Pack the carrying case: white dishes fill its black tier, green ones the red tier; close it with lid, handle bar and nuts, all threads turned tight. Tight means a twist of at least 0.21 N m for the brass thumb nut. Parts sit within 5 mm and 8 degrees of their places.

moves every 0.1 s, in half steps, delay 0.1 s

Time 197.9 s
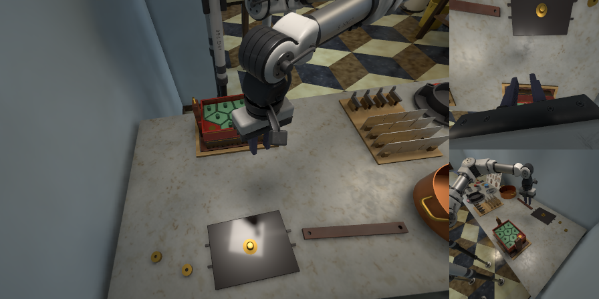C555 R512601314501600497408500461032e578542376

R480506376494514498506
R478518380494514498500
R480536384494512498500
R482562398494512500500
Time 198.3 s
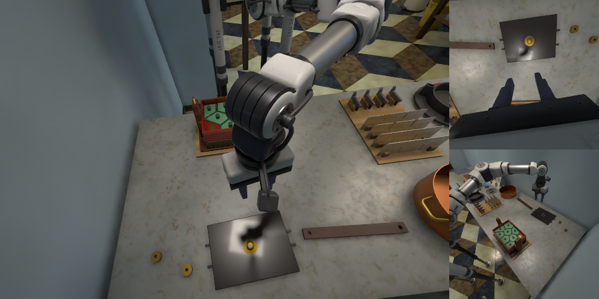C555 R508602291502600495405500470044e561547364

R487584416494512500500
R491598442494510500500
R493604464494506498500
R498594482496504498500
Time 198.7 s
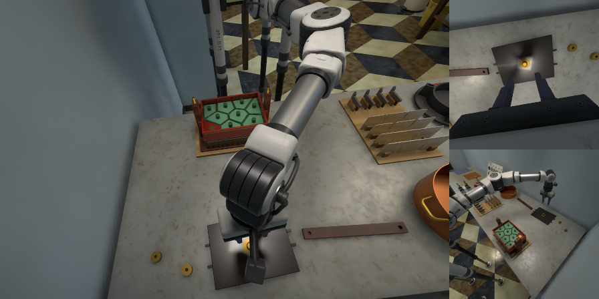C555 R504619271502600492402500479044e544559356

R498578494
R500560498
R500546500
R500526500
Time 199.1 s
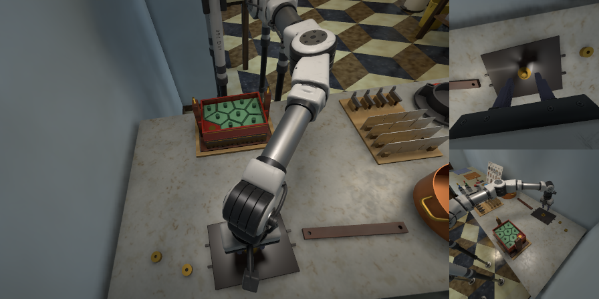C555 R504636269502600491402501480044e542568355

hold
hold
hold
hold
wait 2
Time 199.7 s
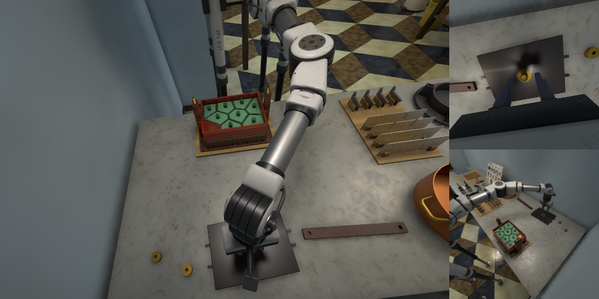C555 R504639269502600490402500480044e542569355

R500518508
R502536514500502502500
R504544514
R504540510
